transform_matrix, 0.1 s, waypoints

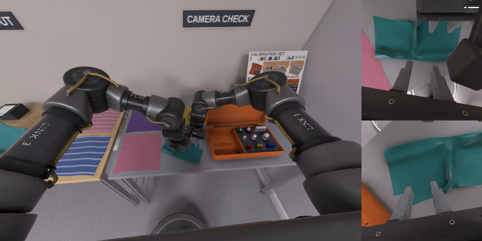R 515 -111 54, -17 9 -98, 40 92 2, 32. L 457 -33 119, 20 -12 -97, -60 -80 -3, 33. Base. Head -5 46. Camera 130 -7 661, 69 -6 -72, -9 -100 0
right matrix: -0.903 0.396 -0.165 0.515 0.386 0.918 0.092 -0.111 0.188 0.020 -0.982 0.054; gripper: 0.032
left matrix: 0.772 -0.601 0.204 0.457 -0.589 -0.799 -0.123 -0.033 0.237 -0.025 -0.971 0.119; gripper: 0.033
base: 0.000 0.000 0.000
head: -0.087 0.804

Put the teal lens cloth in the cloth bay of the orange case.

right matrix: -0.893 0.419 -0.165 0.529 0.407 0.907 0.106 -0.103 0.194 0.028 -0.981 0.067
left matrix: 0.797 -0.574 0.190 0.474 -0.559 -0.819 -0.128 -0.034 0.229 -0.004 -0.973 0.104
